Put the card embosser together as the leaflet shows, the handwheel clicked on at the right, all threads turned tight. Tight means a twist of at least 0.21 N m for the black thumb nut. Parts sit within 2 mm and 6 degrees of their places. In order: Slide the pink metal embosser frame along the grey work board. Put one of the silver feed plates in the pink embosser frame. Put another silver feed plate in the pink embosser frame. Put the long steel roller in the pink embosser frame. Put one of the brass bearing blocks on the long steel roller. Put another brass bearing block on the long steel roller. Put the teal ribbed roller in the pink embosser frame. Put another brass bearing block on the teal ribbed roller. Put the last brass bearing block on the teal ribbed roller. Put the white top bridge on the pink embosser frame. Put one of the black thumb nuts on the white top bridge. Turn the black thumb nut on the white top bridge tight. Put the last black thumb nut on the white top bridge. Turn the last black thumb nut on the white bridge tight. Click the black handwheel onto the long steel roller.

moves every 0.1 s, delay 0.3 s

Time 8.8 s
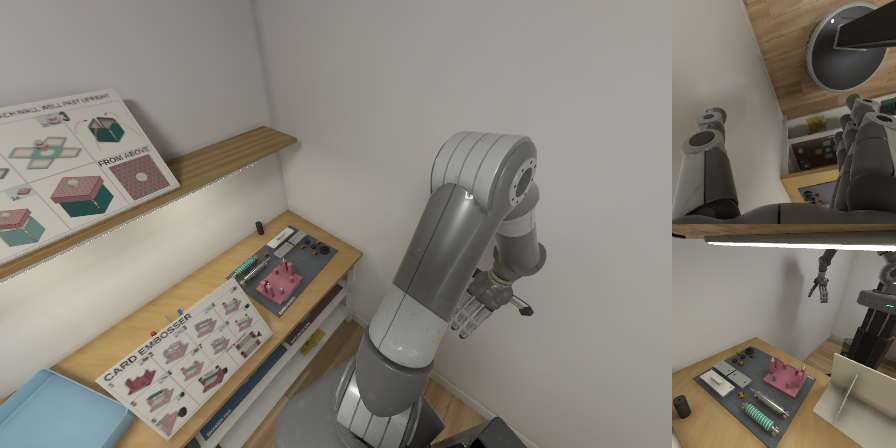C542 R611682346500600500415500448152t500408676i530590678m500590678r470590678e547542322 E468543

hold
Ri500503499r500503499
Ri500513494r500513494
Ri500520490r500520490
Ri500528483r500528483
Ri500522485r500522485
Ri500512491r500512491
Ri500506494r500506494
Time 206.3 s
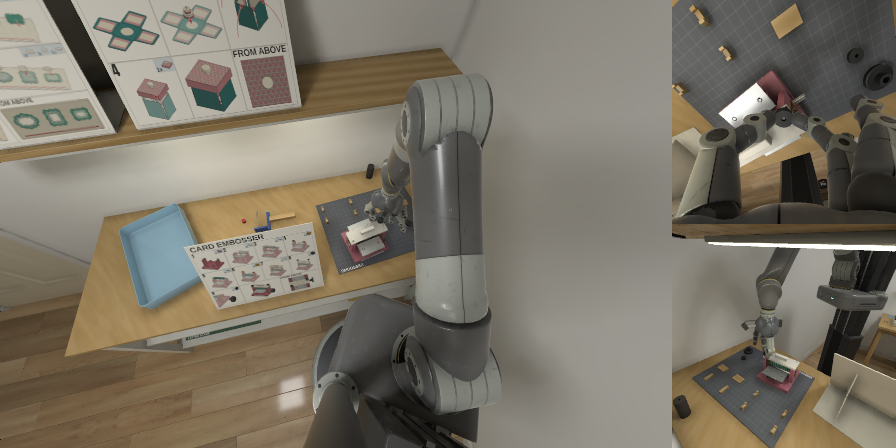C561 R544709375500600500593500464020t500477675i530595676m500521678r470596676e535555324 E520561

R500500499500479500500t500495500m500502499
R500500499500456500500t500495500i500511493m500505499r500512494
R501499500500445500500t500495501i500519488m500506500r500516490
R501498500500443500500i500520487m500506500r500516490
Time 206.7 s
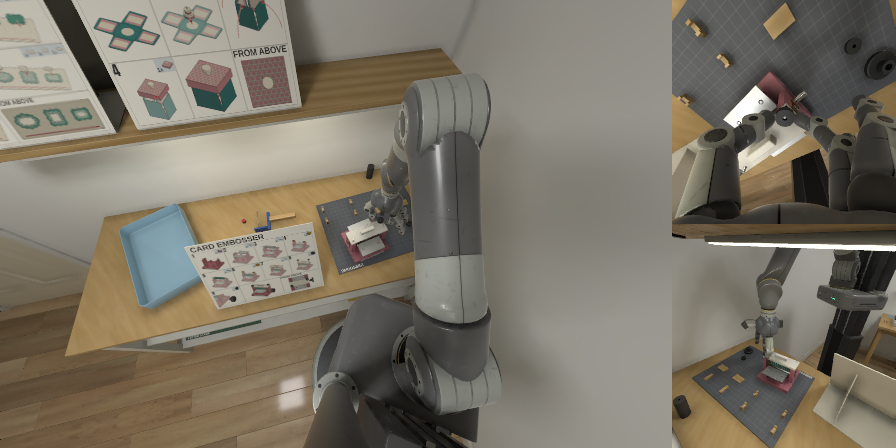C561 R544709375500600500597500475027t500474675i530597676m500524678r470598675e536555324 E520561

R500496500500442500500i500515490m500502501r500514490
R500495500500442500500i500510492r500512491
R500496499500442500500t500498500i500507494m500499500
R500497499500442500500r500504496
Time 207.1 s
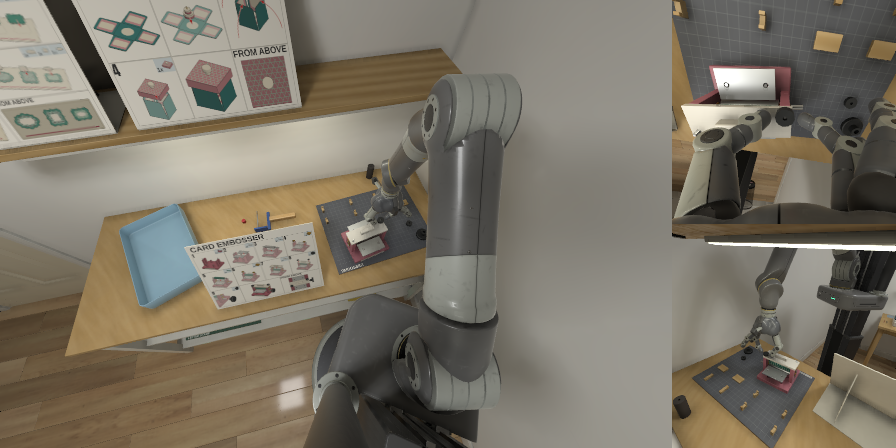C561 R544708375500600501581500558036t500470676i530617663m500530678r470616664e546554324 E520561

R500498500500443500500i500503498
R501500500500443500500
R501500500500443500500
R500500500500442500500r500503497
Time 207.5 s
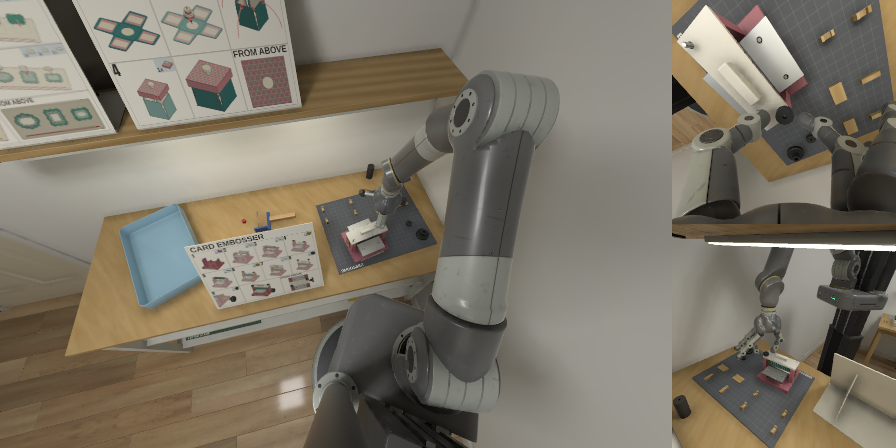C561 R544706375500600501516499599037t500469676i530623658m500529678r470623659e553553323 E520561

R500501500500442500500
R500503500500443500500r500503497
R500504500500444500500
R500505500501445500500r500503497
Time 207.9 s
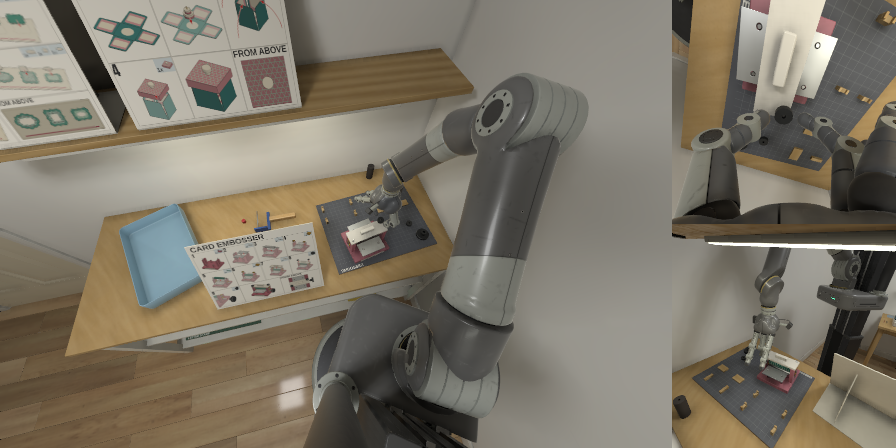C561 R544707375499600501425499566037t500469676i530625657m500529678r470620661e566556323 E520561

R500505500501462500500r500503497e515509501
R500502500500485500500r500503497e507505501
Rr500503497
R500500500
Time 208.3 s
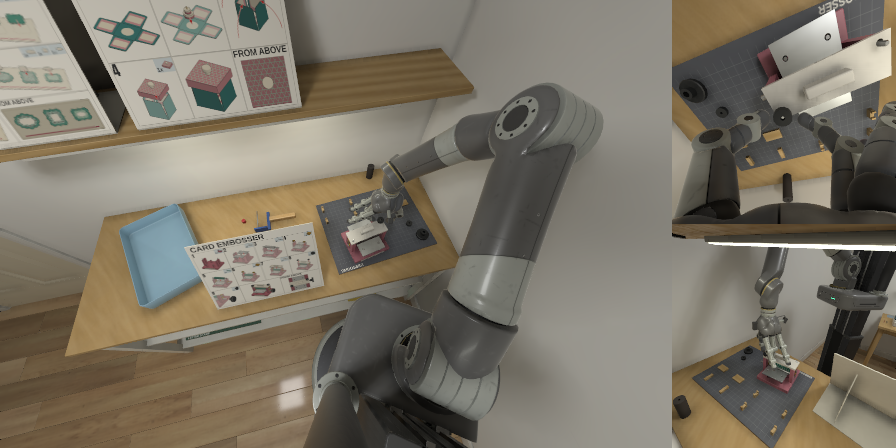C561 R544708375499600501400499496037t500469676i530625657m500529678r470618663e574560323 E520561

Rt500501500m500499500r500508493
R501500500t500510500m500490500
Rt500504499m500495499
R501500500500501500500t500501500m500499500
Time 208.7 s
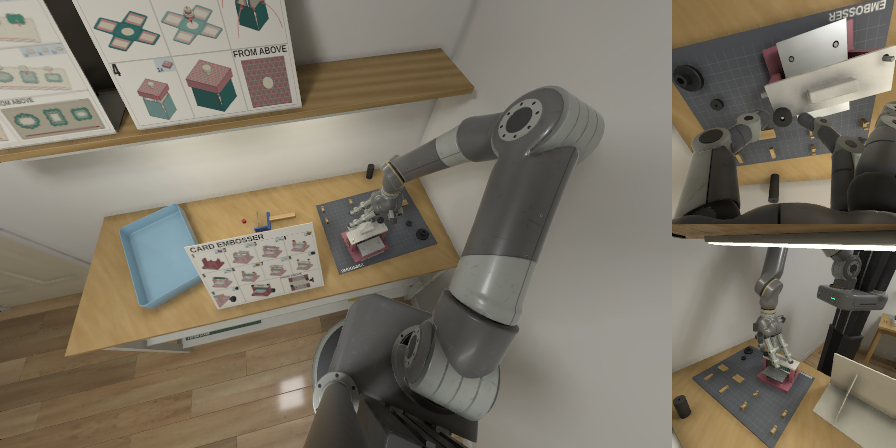C561 R544709375499600500400499493037t500469676i530625657m500529678r470616664e574560323 E520561

Rt500499500m500496500
R500499500500501500500t500508498i500499501m500489497r500502498
R500499500500502500500t500517495i500495504m500476491r500498501
R501500500500516500500t500523491i500491507m500467484r500495504
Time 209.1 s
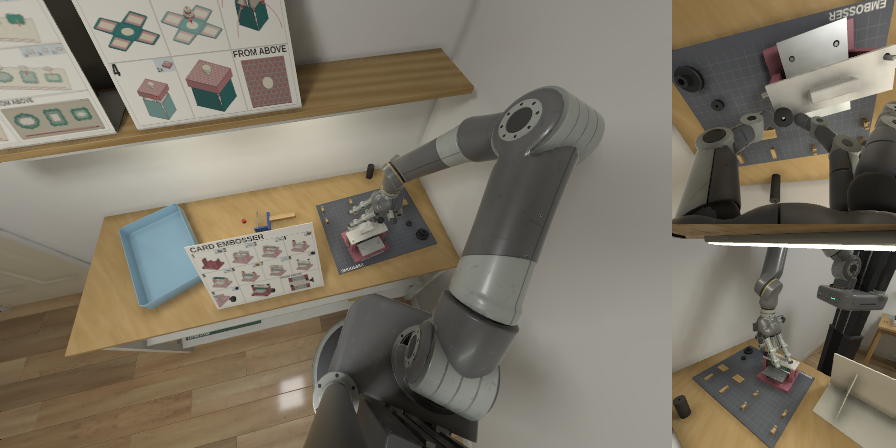C561 R544709375499600500400499495028t500472676i530625657m500524678r470621660e574560323 E520561

R501500500500536500500i500492507r500493505
R500499500500548500500t500521492i500492506m500467485r500495504
R500499500500551500500i500492506r500497502
R500499500499552500500i500492505m500467484r500499501
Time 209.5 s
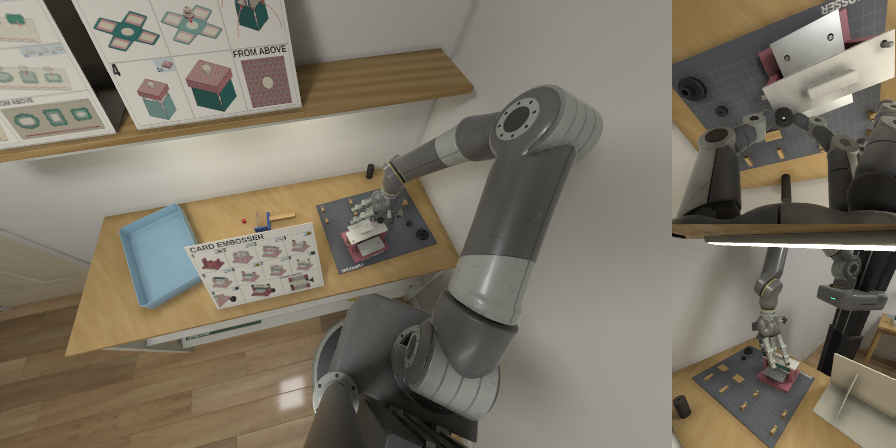C561 R544709375499600501401499513021t500476675i530618662m500521677r470615666e573560323 E520561

R500499500499552500500i500492505
R500500500500552500500i500492505r500498501
R500499500500551500500i500492505
R500499500500551501500
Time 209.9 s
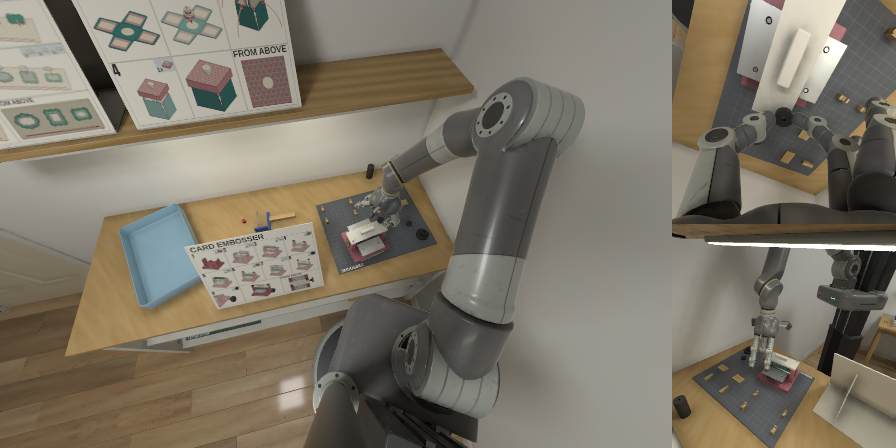C561 R544709375500600500440500580021t500476675i530609669m500521677r470609669e565557324 E520561

R500500500500551501500r500496502
R500499500500552500500e482497500
R499499500500551500500r500495503
R499500500500544500500m500469485r500495502
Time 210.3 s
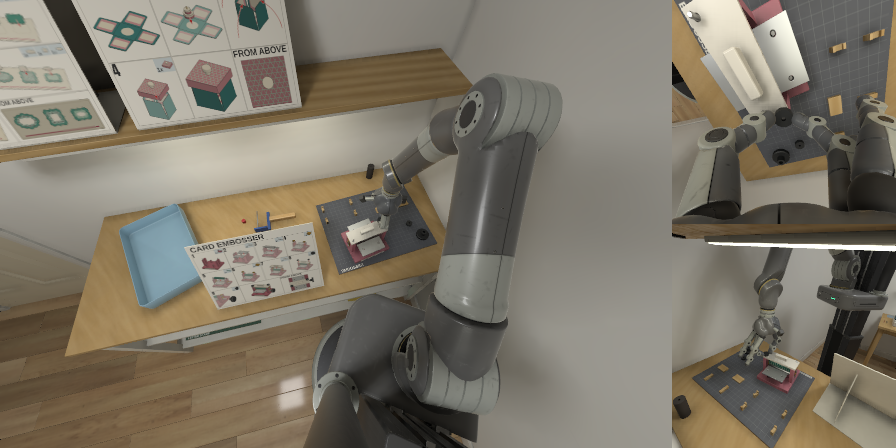C561 R544709375499600500515500599021t500476675i530601674m500521677r470607671e556555324 E520561

R500500500500534500500
R500500500500528500500
R500500499500526500500r500495502
R500500499500518500500
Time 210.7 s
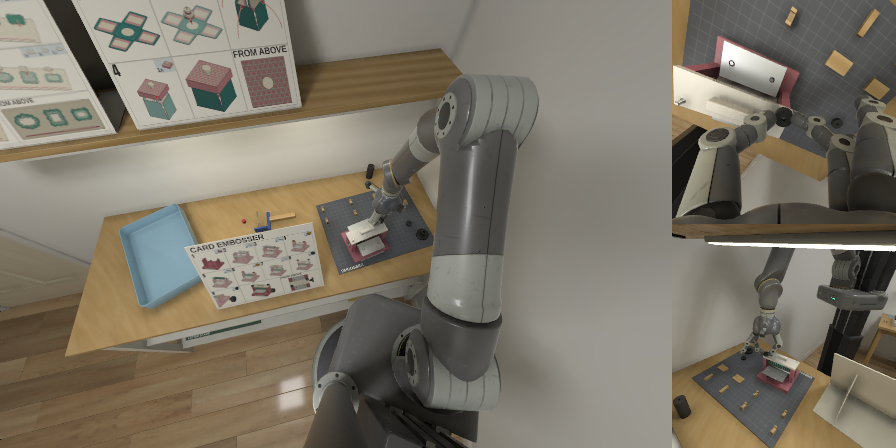C561 R544709375499600500576500565019t500477675i530600675m500520677r470600674e549555324 E520561

R499501500500508500500
hold
hold
R500500500
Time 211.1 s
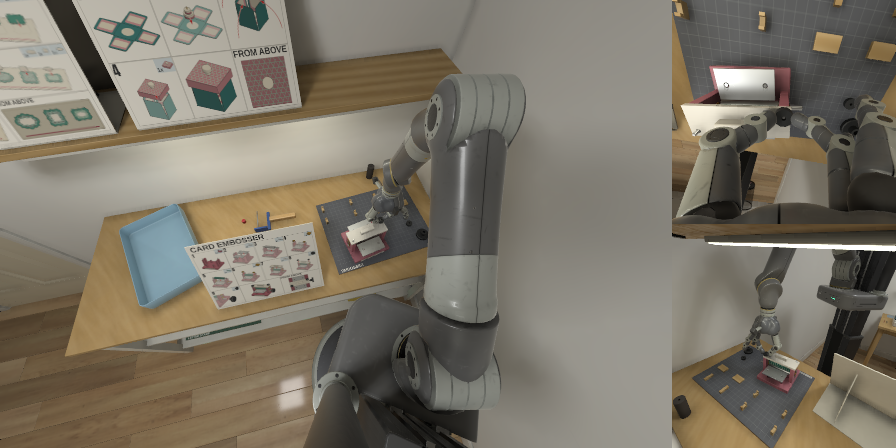C561 R544708375499600501593501537018t500478675i530600675m500520677r470596676e545554324 E520561

hold
hold
Rt500514495i500500499m500477491
Rt500511496i500501499m500478490r500501499
Rm500477490r500502499
